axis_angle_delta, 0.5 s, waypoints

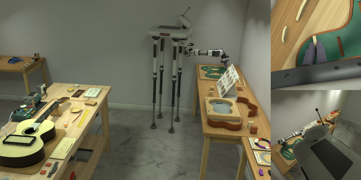R 727 221 66, 38 -26 -89, -57 -82 -1, 7. Base. Camera 846 -3214 1256, -35 83 -43, 92 38 -1

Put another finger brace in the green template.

position: -1.7 0.4 -1.4; rotation: -0.08 0.18 0.98 2.5; gripper: 0.0
base: 0.0 0.0 0.0
